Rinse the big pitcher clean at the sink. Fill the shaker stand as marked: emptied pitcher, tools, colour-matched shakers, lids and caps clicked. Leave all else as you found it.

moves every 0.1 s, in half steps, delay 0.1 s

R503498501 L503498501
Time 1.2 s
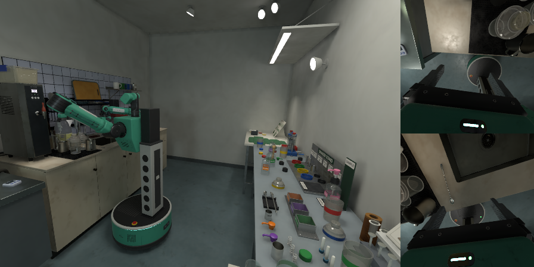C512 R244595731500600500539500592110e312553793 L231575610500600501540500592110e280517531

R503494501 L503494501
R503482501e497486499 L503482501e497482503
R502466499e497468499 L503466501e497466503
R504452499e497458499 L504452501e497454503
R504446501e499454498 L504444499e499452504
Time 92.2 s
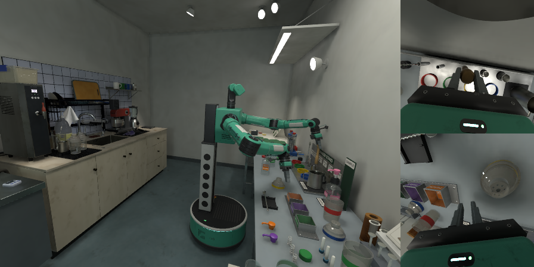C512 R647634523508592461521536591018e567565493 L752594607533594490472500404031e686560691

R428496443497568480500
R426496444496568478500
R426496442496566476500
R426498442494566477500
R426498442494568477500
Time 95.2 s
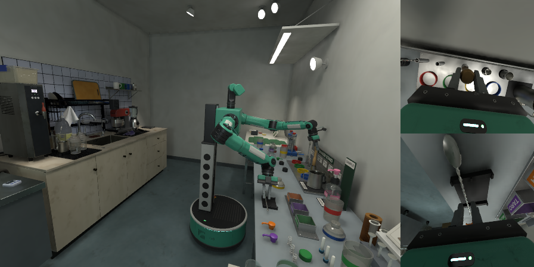C512 R601644487487587452597500474018e529549493 L749599609533594490472500404031e686564695

R499518503 L498546505
R499510503 L497544503
L499536503
R498500501498500501482 L499522503
L499510503
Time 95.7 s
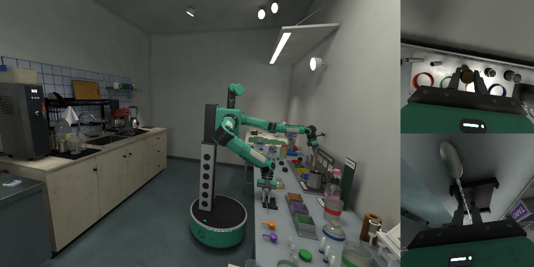C512 R600649487487587452597500474018e531551493 L749610609533594491472500404031e685569695

L499504503
hold
hold
hold
hold
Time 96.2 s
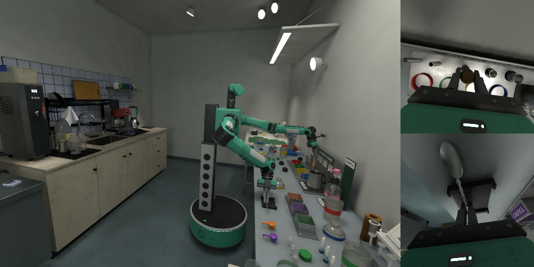C512 R601649487487587452597500474004e531552493 L749612609533594490472500404031e685570695

R499468503500498500500 L498500501500500500523
R499434503501496502500 L496496501
R499406503501488504500 L493470505
R499394503502476506500 L484440510500498500500
R501386504505468507500e450468516 L453442522498496501500
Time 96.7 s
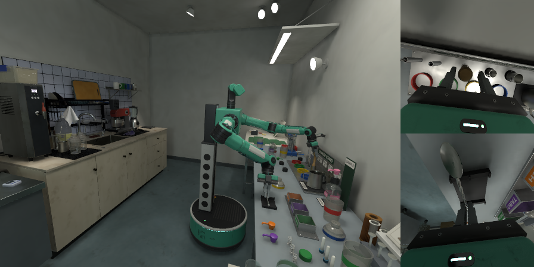C512 R601639487488587452598502478004e527547494 L748610609533594491472500404054e685570695

R506386506503460509500 L421468540499492503500e506502557
R523394523501450515500 L421488569499490503500
R541410543500440517500 L439496595501490502540
R562432558496434518500 L455502610501490504540
R573452567494432519500 L463502614499490504538
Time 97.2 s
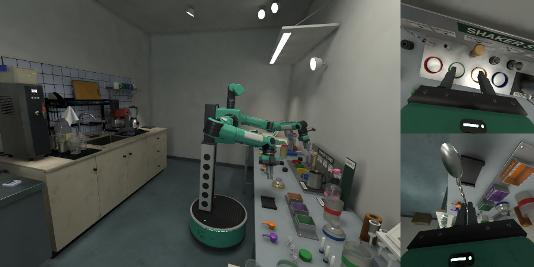C512 R605611491499587451597512519004e518541497 L733602622533594492479499402064e686570713

R581470575494432517500 L465500615499490504500
R584482580494432517500 L468500618501490504500e476506604
R584490584492432518500 L471500619501490504500e472498604
R587496586491434516500 L473500618499490504500e467498602
R585498586491436516500 L475500618499492504500e460496602
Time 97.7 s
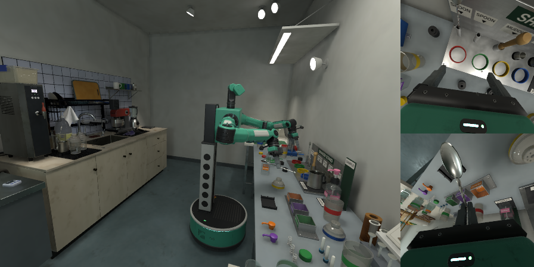C512 R626604510515585450565529570004e537550492 L724602651531595495488499401102e681573740

R585496586489436517500 L477500617501492504500
R585496586485436516500e616532503 L477498617501490504500
R586498584484438514500 L475500618501490502500
R587496586482438515500 L475498618499490503500
R584498584480438516500 L475500618499490504500
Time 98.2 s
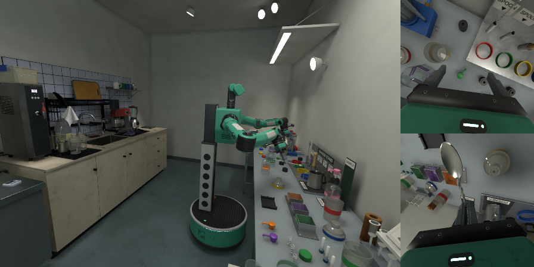C512 R649603533531583454512545589004e566560492 L718602681529596498496499400102e668571767

R584496584478438515500 L476498615501492504500
R584498584477440513500 L476498615501492502500
R584496584474440511500e601498538 L476498615501490502500
R584496584474440510500 L474498616501490502500
R584496584472440510500 L475498613501490504500
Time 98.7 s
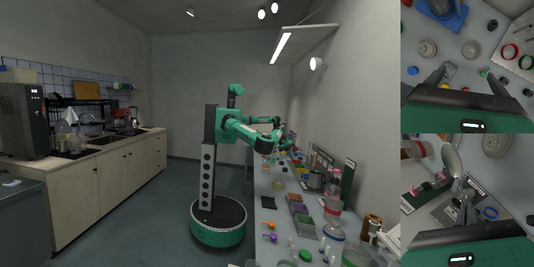C512 R671603555545579458459560569004e595564500 L712602712527596500504499400102e647563790

R583496582469440509500 L475498613501492504500
R583496582467442510500 L475498613501492502500
R581496583467444510500 L473498614499490503500
R583496582465444509500 L474498616499490503500
R580496579464446507500 L476498615501490502500
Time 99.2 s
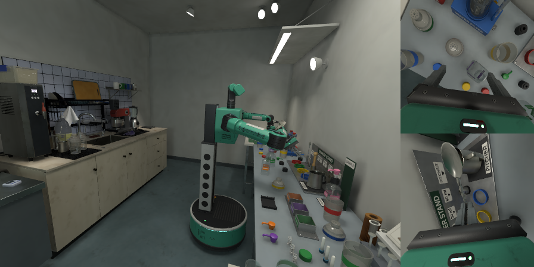C512 R694603577558573464428567520004e618561515 L706602742525597502512499401102e624549804

R576496574466450506500 L473500614501490502500
R570496570466454506500 L473500612501490502500e432458512
R567494567465458504500 L473502612501492502500
R566494565465458502500 L475504611501492502500
R566494565465458502500 L475510607501490504500
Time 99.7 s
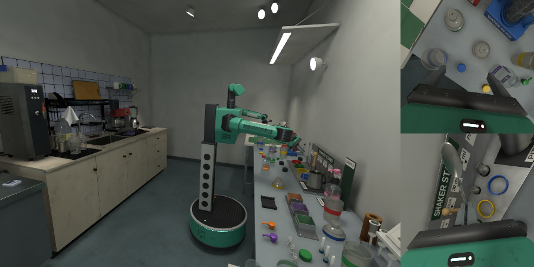C512 R714602598569566470428560465004e635554531 L700603772523597504521499402102e603535809

R566496565465460502500 L478514597501490502500
R566496565464462500500 L481528583501492502500
R566496565462460501500 L483538566501492502500
R567494567462460501500 L488546536
R567494567462460501500 L494544513
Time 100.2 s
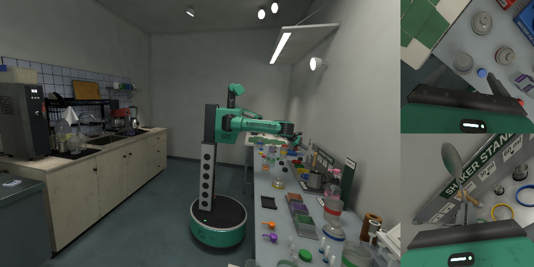C512 R732602616578558476448540425004e645547549 L695610796520598505528499404102e595529809

R566494565461462499500 L497534499502498499500
R564494564464462500500 L499520496
R552494556470468500500 L497508497
R542494544476474498500
R528496530483482500500 L497498499
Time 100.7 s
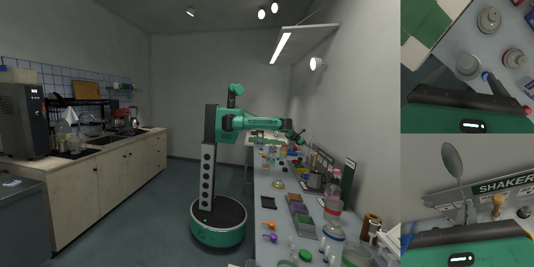C512 R749601634584552486477510403004e652543568 L695618798520598506530500405102e597530809

R518498519487488500500
R509498507494492500500
R501498504
R499498498
hold
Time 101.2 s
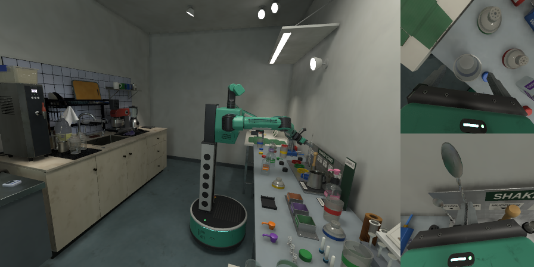C512 R754601639586550490488500401004e653543574 L695618798520598506530500405102e597530809

R497498499
hold
hold
hold
R496498495 L497496497
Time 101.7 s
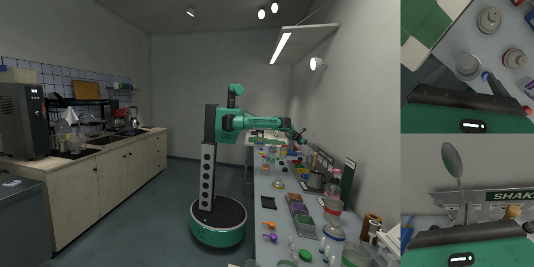C512 R755601639586550490488501401004e653543574 L695618798520598506530500405102e597530809

R495498493 L496496495
L496496495
hold
hold
R506508498 L509522501
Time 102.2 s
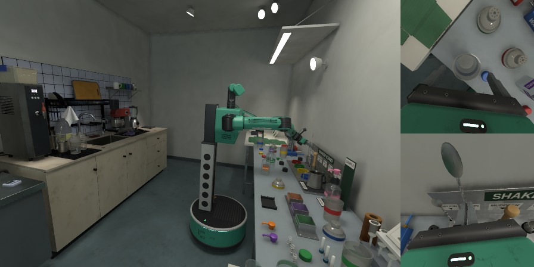C512 R754601638586550490488501401004e653543573 L694618797520598506530500405102e597530809

R513520495 L518544504
R513532495 L516552503
R505538496 L504542501
R495546498 L497526497
R494554496497500499500 L495514498
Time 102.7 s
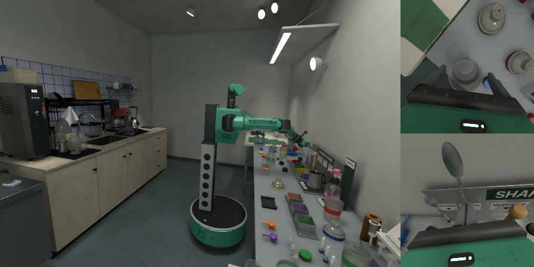C512 R757608638586550490488501401004e653547575 L698628798520598506530500405102e603534808

R497558497 L497506499
R497558497 L497502499500500500466
R497548497
R496534495
R496520495 L497496499
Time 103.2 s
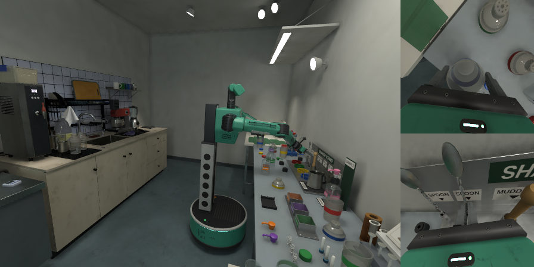C512 R757622638586550490488501401004e653557578 L697630798520598506530500405077e604534808

R496510495
hold
hold
R498498494498500501526 L499464498
R492498496 L499430498e482498502
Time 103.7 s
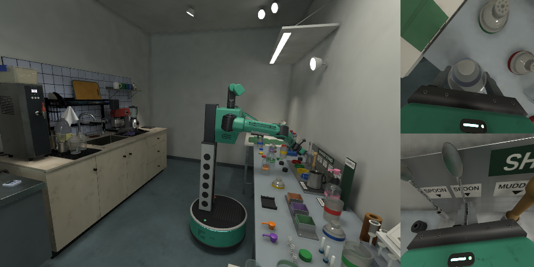C512 R757625638586550490488501401004e653559579 L697630798520598506530500405077e604534808

R466490500 L497404499500502500500
R435480509501502502500 L499394496500504500500
R417464513503504503500 L499386496500506500500
R414454514506506504500 L502388487500508500500
R413448500507508508500 L506402459500510500500
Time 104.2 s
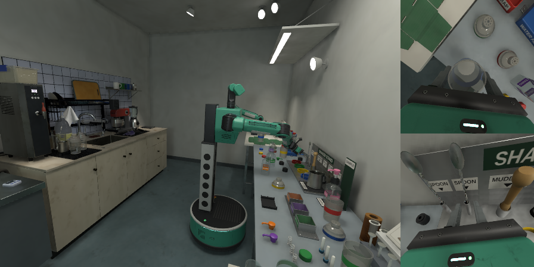C512 R746622639585551489487501401030e652554573 L697607798520598506527500404077e597531809

R411448479510512511540 L514418427500512500500
R418458445511514513540 L519442401501512502500
R427474416511516513540 L522460390500514500500
R435484398509516512540 L522474386500514500500
R438490395509514512531 L522480386500512500500
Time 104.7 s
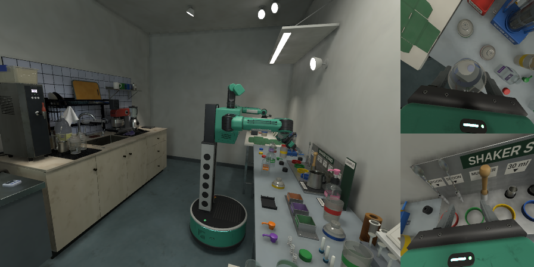C512 R725611630579559486477508403070e648544557 L701588779520598504517500401077e603534809

R442492393508514510500 L522488386500512500500
R445496390508516510500 L521492384499512498500
R447500389508516510500 L521496384499512498500
R449500389508514510500 L521496382498512501500
R449500389508514510500e432486418 L523496381498512501500
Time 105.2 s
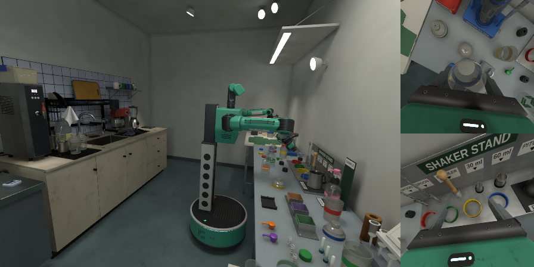C512 R711610602571567480463512408101e636541533 L708586749521598502506500400077e623547804

R449500389508514510500 L523498383500512500500e599552445
R449500389508514510500 L521498384499512498500e594542438
R449498389508514510500 L520496384499512498500e595534427
R448502391506514511500 L520498384500512500500e590536425
R450500391505514509500 L521498384500512500500
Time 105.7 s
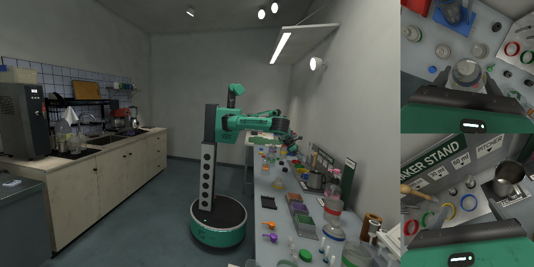C512 R698610573562575477451514414101e616538512 L714586719520598499495500400077e648560790

R452500392507514508500 L521498384500512500500
R450502391508514510500 L521498384499512498500e574518411
R448502393508514510500 L520498384499512498500e567494416
R448500393505514509500 L520498386499512498500e562488414
R450498393505514509500 L520498386499512498500e558496407
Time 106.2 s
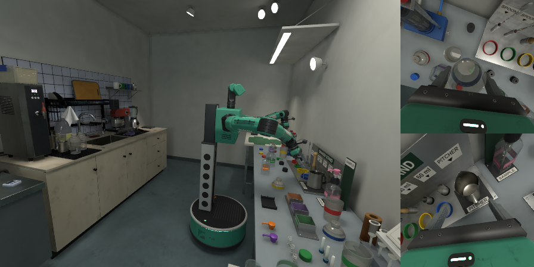C512 R686611545552581475440515422101e591538498 L720586688520598497484500401077e669565768

R450500393508514510500 L520502386500512500500e553502400
R450500393508514510500 L522504386500512500500e547500400
R450500393505514509500 L521506388497512499500
R449500395505514509500 L520512391497512499500
R449498395508514510500 L519518395499512498500
